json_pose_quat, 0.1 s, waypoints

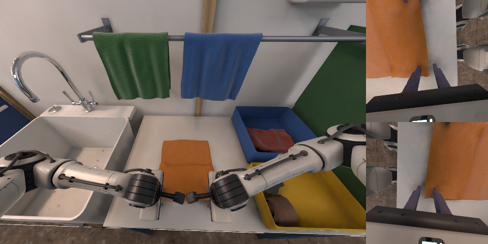R 280 -108 798, 17 -1 -99, 99 -3 17, 40. L 285 91 798, 17 -1 -98, -98 3 -17, 41. Base. Head 0 45. Camera 151 0 1358, 71 0 -71, 0 -100 0
{"right": {"position": [0.280, -0.108, 0.798], "rotation": [0.062, 0.716, 0.693, 0.058], "gripper": 0.040}, "left": {"position": [0.285, 0.091, 0.798], "rotation": [0.060, -0.693, 0.716, -0.063], "gripper": 0.041}, "base": [0.000, 0.000, 0.000], "head": [0.000, 0.787]}

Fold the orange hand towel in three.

{"right": {"position": [0.282, -0.108, 0.798], "rotation": [0.056, 0.716, 0.693, 0.053], "gripper": 0.036}, "left": {"position": [0.287, 0.091, 0.798], "gripper": 0.037}, "head": [0.002, 0.787]}
